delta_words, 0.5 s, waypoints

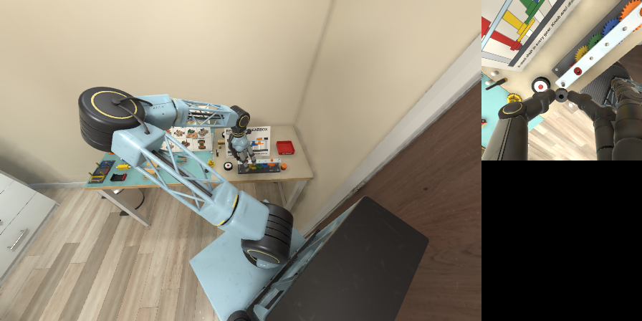R -13 708 618, 0 100 0, 72 1 -70, 19, tips 0 -23 175, 30 98 175, 0 19 177, -30 98 175. Base. Camera 1634, 0 77 64, 100 0 0

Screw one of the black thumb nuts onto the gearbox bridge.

R right 9 down 12 away 4 cw 3 close 14t500515494i500496501m500475490r500500500 B500500500
